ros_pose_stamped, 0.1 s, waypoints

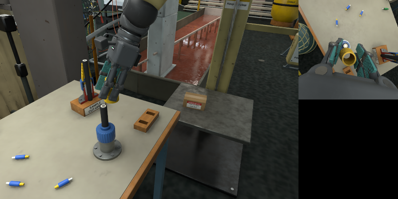R 784 -250 228, 16 39 -91, 93 -36 1, 41. Camera 346 19 513, 60 -60 -53, -69 -72 4
pose: {position: {x: 0.7835, y: -0.2497, z: 0.2283}, orientation: {x: -0.804, y: -0.554, z: -0.181, w: 0.119}}
gripper: {position: 0.0409}

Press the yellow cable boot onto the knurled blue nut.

pose: {position: {x: 0.7762, y: -0.2543, z: 0.2266}, orientation: {x: -0.803, y: -0.555, z: -0.179, w: 0.121}}
gripper: {position: 0.0316}
